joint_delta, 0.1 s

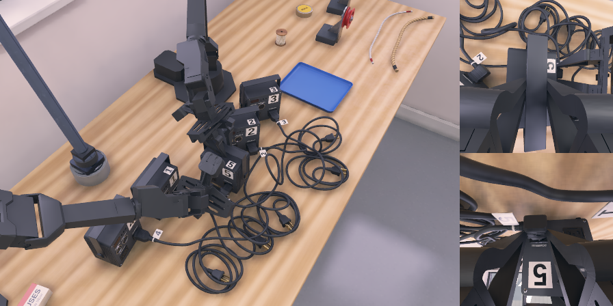R joints 56 45 68 47 32 -67, 365 120 46, 4 75 -67, -100 2 -3, 26. L joints 56 -2 115 -25 48 -109, 335 181 128, 45 -10 -89, 0 -99 11, 18. Camera 700 -362 928, -34 53 -78, 84 54 0

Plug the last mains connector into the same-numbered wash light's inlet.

R496491522524503465490 L500500500500500499489
